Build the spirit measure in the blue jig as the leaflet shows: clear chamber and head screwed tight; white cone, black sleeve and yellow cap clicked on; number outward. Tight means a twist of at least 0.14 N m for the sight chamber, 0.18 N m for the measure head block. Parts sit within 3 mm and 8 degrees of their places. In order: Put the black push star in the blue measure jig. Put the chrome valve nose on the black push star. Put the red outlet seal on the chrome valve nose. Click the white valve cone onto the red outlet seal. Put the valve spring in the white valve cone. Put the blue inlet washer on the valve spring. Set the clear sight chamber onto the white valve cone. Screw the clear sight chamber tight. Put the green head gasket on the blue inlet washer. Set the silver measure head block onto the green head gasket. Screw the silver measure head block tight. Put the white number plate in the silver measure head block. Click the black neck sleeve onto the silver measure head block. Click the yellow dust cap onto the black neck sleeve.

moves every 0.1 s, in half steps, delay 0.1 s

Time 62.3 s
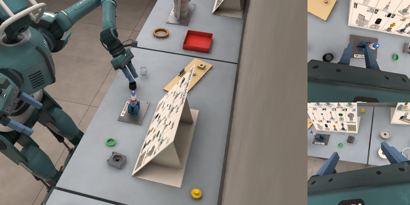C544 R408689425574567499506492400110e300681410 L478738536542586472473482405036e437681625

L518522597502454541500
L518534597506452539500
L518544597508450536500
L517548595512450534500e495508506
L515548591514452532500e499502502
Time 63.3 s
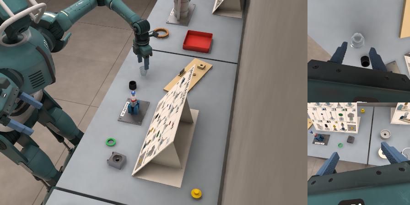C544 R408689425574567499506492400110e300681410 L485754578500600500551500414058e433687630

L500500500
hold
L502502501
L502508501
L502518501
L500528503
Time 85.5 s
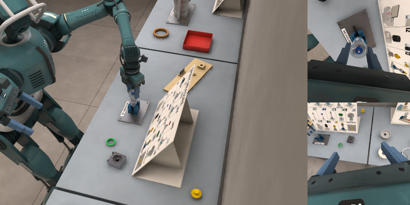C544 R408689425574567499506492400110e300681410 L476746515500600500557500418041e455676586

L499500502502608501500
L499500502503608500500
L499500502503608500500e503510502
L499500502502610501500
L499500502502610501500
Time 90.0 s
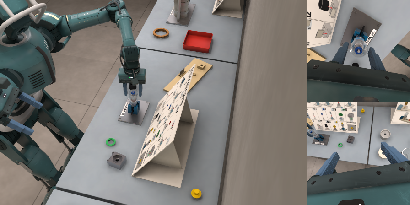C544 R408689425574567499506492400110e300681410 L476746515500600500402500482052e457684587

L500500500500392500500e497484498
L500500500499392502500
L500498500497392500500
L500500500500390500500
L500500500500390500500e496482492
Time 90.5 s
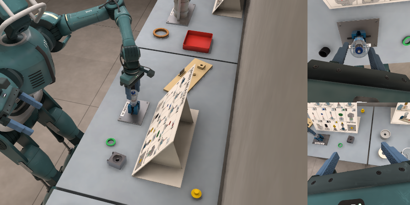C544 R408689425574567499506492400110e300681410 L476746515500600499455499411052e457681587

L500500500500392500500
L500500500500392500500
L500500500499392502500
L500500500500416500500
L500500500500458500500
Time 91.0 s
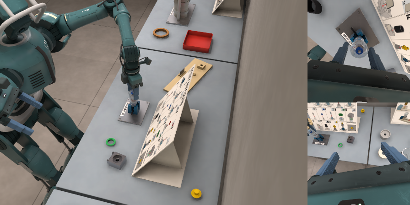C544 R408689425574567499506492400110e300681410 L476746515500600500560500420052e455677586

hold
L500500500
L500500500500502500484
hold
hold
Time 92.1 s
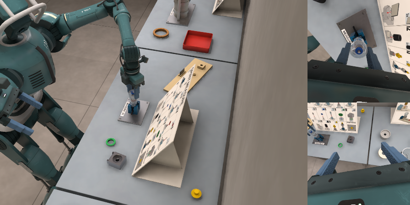C544 R408689425574567499506492400110e300681410 L476746515500600500551500414041e456678586

L500500500500596500500
L499500502501598498500
L499500502501598498500
L499500502502598501500
L499500502502598501500
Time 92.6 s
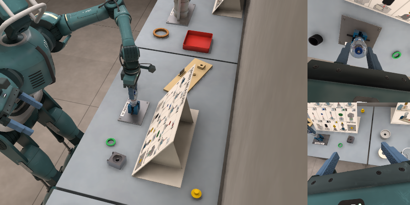C544 R408689425574567499506492400110e300681410 L476746515500600499462499408041e457681587

L499500502503598500500
L499500502503598500500e501504498
L499500502502598501500
L500500503502598501500
L500500503502598501500
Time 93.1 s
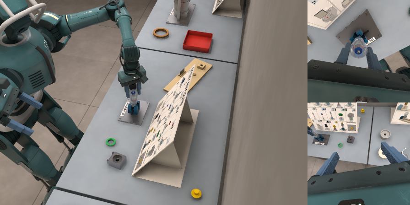C544 R408689425574567499506492400110e300681410 L476746515500600500403500474041e457684587

L500500500501600498500
L500500500501580498500
L500500500500538500500
L498502499500512500500
hold
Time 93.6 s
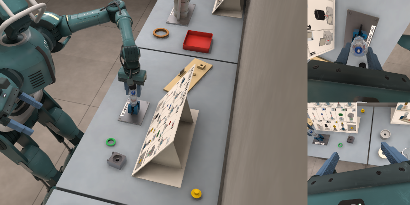C544 R408689425574567499506492400110e300681410 L476746515500600500404500526041e458686587

hold
L500502500500502500517
hold
hold
hold
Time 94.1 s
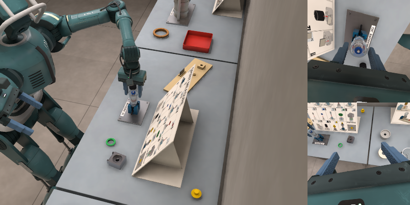C544 R408689425574567499506492400110e300681410 L476746515500600500404500527056e458686587

hold
hold
L500494500
L500484500
L502472501
L505460506498496499500
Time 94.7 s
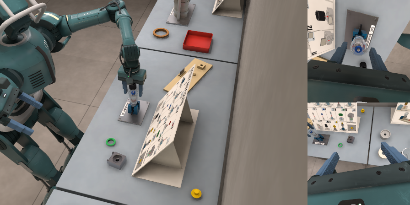C544 R408689425574567499506492400110e300681410 L476744515500600500404500527058e457685587

L515458521496488495500
L530470540492480491500e484482545
L546482556488470486496
L555494570485462484500
L560498577480460483500
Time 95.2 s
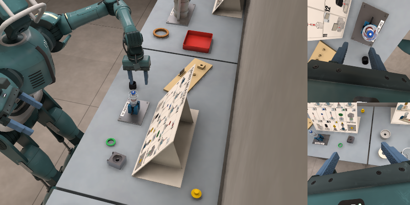C544 R408689425574567499506492400110e300681410 L486736527511599492401511504054e453682601

L562500578477460483500
L562500578476460485500
L562502578477460488500
L562510575477462488500
L560524574474464488500
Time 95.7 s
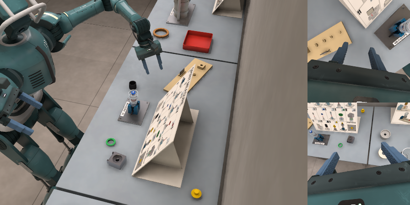C544 R408689425574567499506492400110e300681410 L501736546528594480408520468054e445687618

L557532574474466488500
L556538573473466490500e466526540
L557540571472466492500
L557542571470468493500
L555540570470470493500
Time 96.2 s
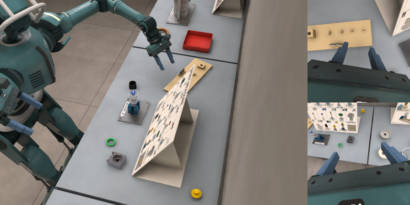C544 R408689425574567499506492400110e300681410 L519747568546583467427513433054e434697631

L552538568470472493500
L543530556474476495500
L530520540482484497500
L516512522490490497500
L506506509
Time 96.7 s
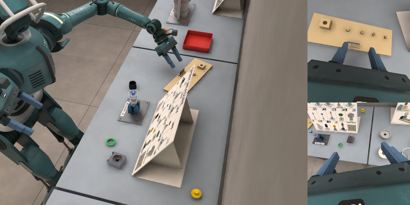C544 R408689425574567499506492400110e300681410 L529754580555574461441501419054e431702633

hold
hold
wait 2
R504504498
R512512494504500501500e509510484
R520522490507500500500e519518474
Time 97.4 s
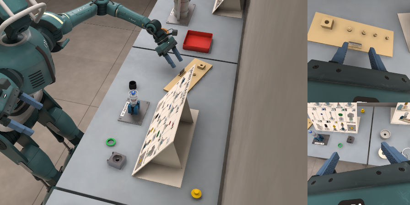C544 R409690424574567500506494400110e301681409 L529755581556573461442500418054e431702634

R528530486509502502500e529522464
R537542487510502503500e539526457
R544552490512500504500e547532453 L500500500
R551562498512498504500e555536451
R557570507511496505500e565536451
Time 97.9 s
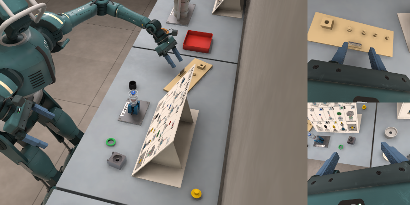C544 R419700422572569506506503400110e309687400 L529755581556573461442500418054e431702634

R562578521510494507500e575538451
R564582532507494508500e588536455
R562586543504492508500e591532460
R557588557501488508500e598530468
R552586568498486509500e602530476
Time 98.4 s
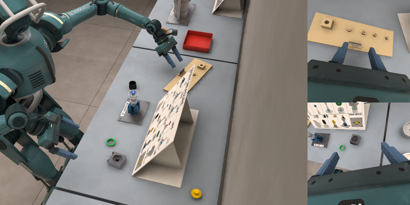C544 R437725432565574517513511401110e337699386 L529755581556573461442500418054e431702634

R544584575495484506500
R533580576494484505500
R523572577492482504500e588518498
R516564573492482504500e582488503 Le502500501
R510554564492484501500e574490507
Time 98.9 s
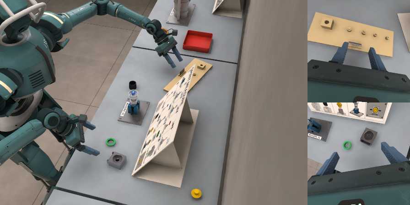C544 R446745452558578522529506404110e363704384 L529755581556573461442500418054e431702633

R503550554492486501500e560500507 Le500498503
R497542545494486501500e549500511
R497528535494488501500e537498507
R498520523e527502507
R499510512499498502500e513500502
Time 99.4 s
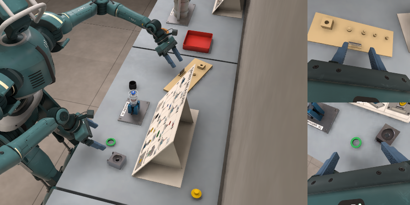C544 R446755463556580523539500408110e374704386 L529755581556573461442500418054e431701633

R498504503500498500500
hold
hold
hold
R506506502500500500460
R512514507500500500460
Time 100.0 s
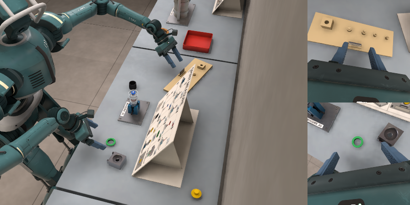C544 R446756463555580524540500408110e376704387 L529755581556573461442500418054e431701633

R521524513500500500460
R530532517
R533538519
R531538518500500500460
R524534515500500500462
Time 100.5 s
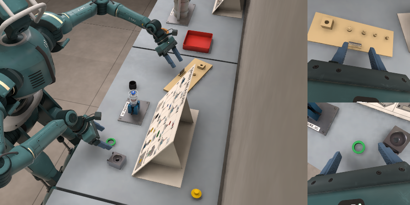C544 R452763467555580524540500408091e384708390 L529755581556573461442500418054e431701633

R517530510
R509520504
R502512501
hold
R500502500
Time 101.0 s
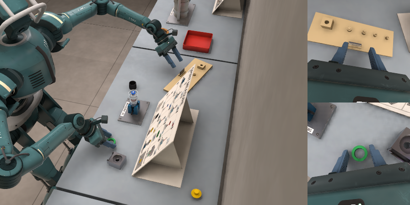C544 R456770469555580524539500408053e389712392 L529755581556573461442500418054e431701633

hold
R500500500500500500479
hold
hold
hold
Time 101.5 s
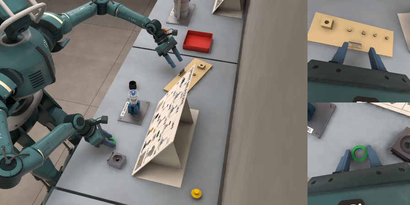C544 R456770469555580524539500408038e389712392 L529755581556573461442500418054e431701633

R500500500500500500497
hold
hold
hold
R500490500e503488500
R502478504
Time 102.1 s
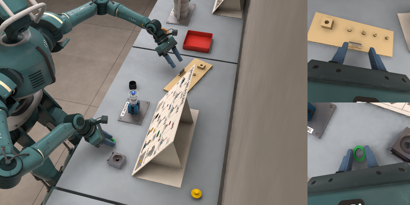C544 R456770469555580524539500408031e389712392 L529755581556573461442500418054e431701633

R508460516
R514442528500498500500
R521430543500496500500
R527424555500496500500e555462530
R528422560502496501500e560456537
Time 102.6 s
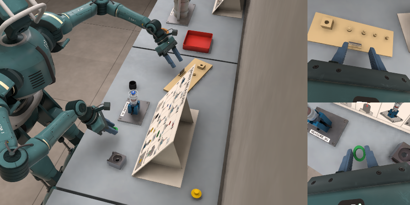C544 R459755477555580525541500409031e395706395 L529755581556573461442500418054e431702633

R528424563502494501500e558456543 Le502500501
R530430564500494500500
R533438566500494500500
R537460574500494500500
R540480581500494500500
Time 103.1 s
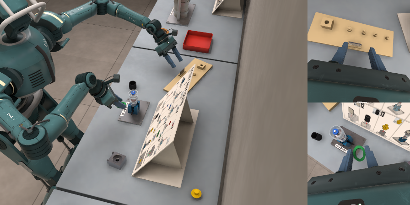C544 R469736497553580528546500411031e414694411 L529755581556573461442500418054e431701633

R540492584501494498500e551490569
R536496579501494498500
R528498560501494498500
R519500539
R509502519
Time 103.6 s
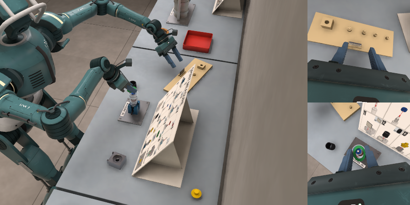C544 R477735514552580531551500414031e423693425 L529755581556573461442500418054e431702634

R501500506500500500500
R500500500
R501500498
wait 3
R501504498
R501508498
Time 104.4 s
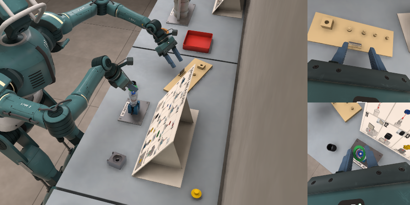C544 R478735515552580531551500414031e424694428 L529755581556573461442500418054e431702634

R501514498
R501518498
R501518498
R500514500
R499510502
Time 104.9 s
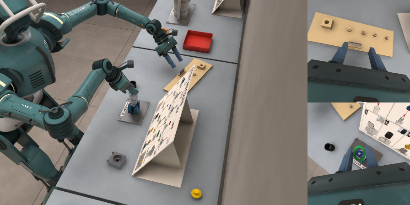C544 R478739515552580531551500414031e425696427 L529755581556573461442500418054e431702634

R500506500
R500502500
hold
hold
hold
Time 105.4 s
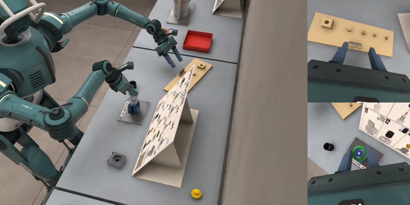C544 R478740515552580531551500414035e425696427 L529755581556573461442500418054e431702634

R500500500500500500519
hold
hold
hold
hold
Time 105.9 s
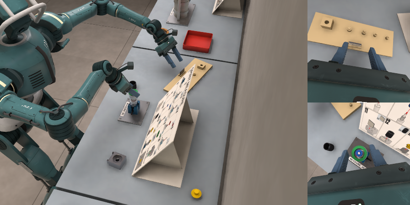C544 R478740515552580531551500414055e425696427 L529755581556573461442500418054e431702633

R498490499
R496480495498498499500
R493472482491488498500
R489470467483478500500
R487478443471462499500
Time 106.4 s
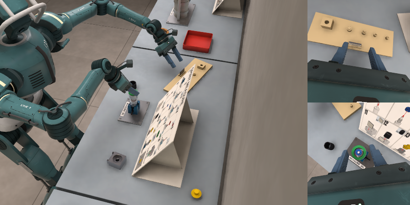C544 R477737513551580530554497416055e424694426 L529755581556573461442500418054e431702634

R486492425460446498513
R485500415456436500500
R485502412457432501500
R486506411459430502500
R486510411460430503500
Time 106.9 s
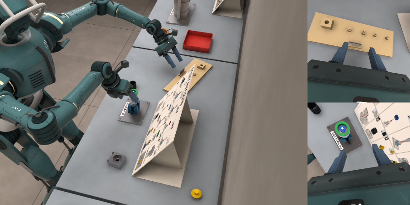C544 R473734494538589523587474457068e416688415 L529755581556573461442500418054e431702634

R485520412464428506500
R484534414465428507500
R485548415470428508500
R487558416473428510500
R485564415476426512500
